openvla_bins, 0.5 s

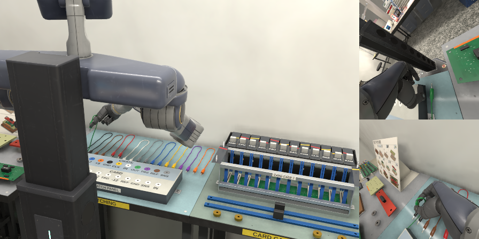R -363 17 1627, -75 66 5, -14 -23 96, 0, tips 14 37 124, 16 56 125, 7 45 63, -11 43 56, -22 42 51. L -482 186 1444, 17 90 39, -6 -39 92, 5, tips 18 -32 107, 18 -62 108, 7 -44 74, -10 -41 66, -22 -39 60. Base. Camera 787, 1 -92 -39

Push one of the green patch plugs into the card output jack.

128 128 128 128 128 128 0 128 128 128 128 128 128 128 128 128 128 128 128 128 128 128 130 137 122 128 194 140 14 128 128 128 128 128 128 128 128 128 128 128 128 128 128 128 128 128 128
